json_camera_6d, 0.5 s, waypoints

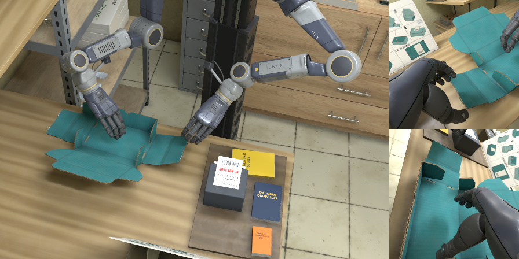R -279 -21 1690, -5 67 74, 77 50 -40, 96, tips 15 -13 123, 21 106 124, 4 107 125, -12 107 121, -28 105 102. L -10 -4 1647, -47 55 69, 45 -52 72, 68, tips 15 -5 124, 21 -89 125, 4 -89 126, -13 -88 122, -27 -91 108. Base. Camera 2174, 6 -67 -74
{"right": {"position": [-0.279, -0.021, 1.690], "rotation": [0.637, -0.553, 0.537, 0.769, 0.500, -0.398], "gripper": 0.096, "thumb": [0.015, -0.013, 0.123], "index": [0.021, 0.106, 0.124], "middle": [0.004, 0.107, 0.125], "ring": [-0.012, 0.107, 0.121], "little": [-0.028, 0.105, 0.102]}, "left": {"position": [-0.010, -0.004, 1.647], "rotation": [-0.760, -0.650, 0.004, 0.451, -0.522, 0.724], "gripper": 0.068, "thumb": [0.015, -0.005, 0.124], "index": [0.021, -0.089, 0.125], "middle": [0.004, -0.089, 0.126], "ring": [-0.013, -0.088, 0.122], "little": [-0.027, -0.091, 0.108]}, "base": [0.000, 0.000, 0.000]}

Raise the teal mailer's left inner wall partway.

{"right": {"position": [-0.280, 0.019, 1.732], "rotation": [0.639, -0.551, 0.538, 0.768, 0.501, -0.399], "gripper": 0.096, "thumb": [0.015, -0.013, 0.123], "index": [0.021, 0.106, 0.124], "middle": [0.004, 0.106, 0.125], "ring": [-0.012, 0.107, 0.121], "little": [-0.028, 0.105, 0.102]}, "left": {"position": [0.013, 0.047, 1.683], "rotation": [-0.761, -0.649, 0.004, 0.451, -0.526, 0.721], "gripper": 0.068, "thumb": [0.015, -0.006, 0.125], "index": [0.021, -0.088, 0.125], "middle": [0.004, -0.088, 0.126], "ring": [-0.013, -0.088, 0.122], "little": [-0.027, -0.091, 0.108]}, "base": [0.000, 0.000, 0.000]}
